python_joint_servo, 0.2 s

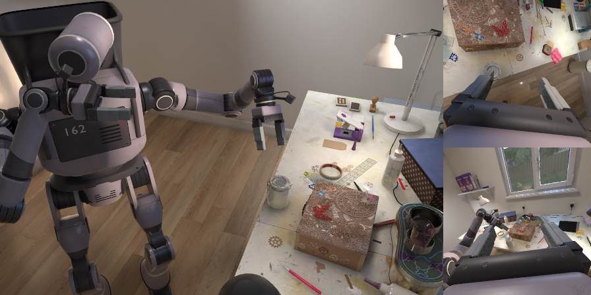R joints 76 3 -34 119 -125 71 28, 361 88 525, 37 93 -7, 93 -37 -1, 94. L joints -10 65 52 113 -100 102 27, 363 516 273, 55 -8 -83, 29 -92 28, 94. Torso joints 340. Camera 1210 -53 995, -73 34 -59, 42 91 0
right.servo_j([1.319, 0.061, -0.593, 2.086, -2.188, 1.243, 0.494])
right.gripper.move(0.094)
left.servo_j([-0.182, 1.127, 0.908, 1.976, -1.744, 1.772, 0.467])
left.gripper.move(0.094)
torso.move(0.340)

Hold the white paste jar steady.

left.servo_j([-0.218, 1.170, 0.845, 1.926, -1.777, 1.799, 0.541])
